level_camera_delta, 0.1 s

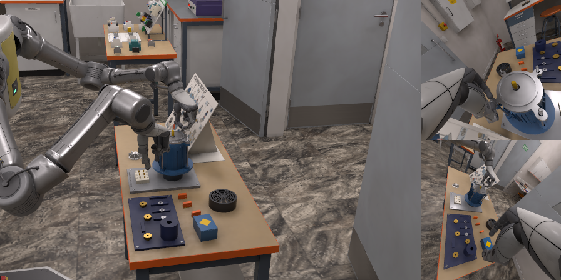R -145 655 1230, 0 100 0, 44 0 90, 21, tips 14 25 134, 16 77 135, 7 47 80, -11 44 71. L -78 766 1719, -4 100 -7, -79 1 61, 1, tips 17 -37 122, 19 -63 123, 7 -47 73, -11 -45 65. Base. Camera 963, 2 43 90, 100 -4 0

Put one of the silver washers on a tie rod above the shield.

R500500500500500500501t501500499i500500500m500500500r500500500 L499506500500500500499t500496499i501504498m500500500r500500500 B500500500
